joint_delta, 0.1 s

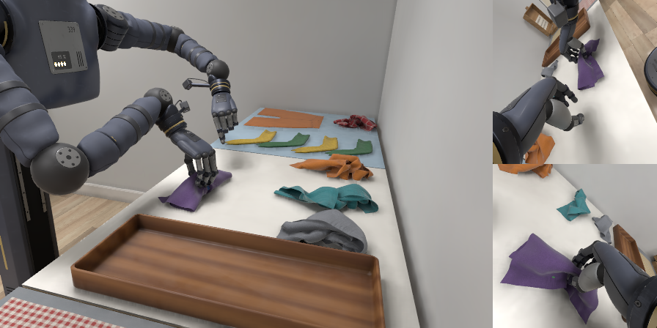R joints 42 7 -76 107 5 -103 80, 436 62 37, 2 0 -100, 100 -6 2, 15, tips 15 33 124, 21 62 125, 4 64 125, -13 59 122, -28 60 109. L joints 53 83 -74 121 96 -37 -46, 420 271 92, 18 0 -98, -34 94 -6, 15, tips 15 -25 124, 15 -68 125, 7 -44 74, -10 -41 66, -21 -39 60. Torso joints 657. Base. Camera 781 -744 401, -25 91 -34, 96 28 4

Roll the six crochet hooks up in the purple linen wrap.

R496501497495497507502499t500500501i500500500m500500500r500500500l500501500 L500500500500500500500499t500500500i500500500m500501500r500500500l500500500 B500500500
